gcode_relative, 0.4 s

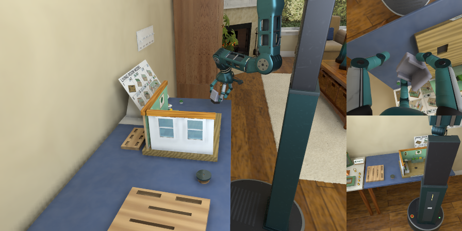R 285 -123 108, 22 8 -97, 59 78 20, 65, tips 0 -46 153, 34 19 153, -33 19 153. Base. Camera -61 1133 631, 41 -80 -44, -90 -44 -5

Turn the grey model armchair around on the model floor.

G91 G1 X11.5 Y42.2 Z-9.6 A6.0 B-2.1 C-26.8 S50.3
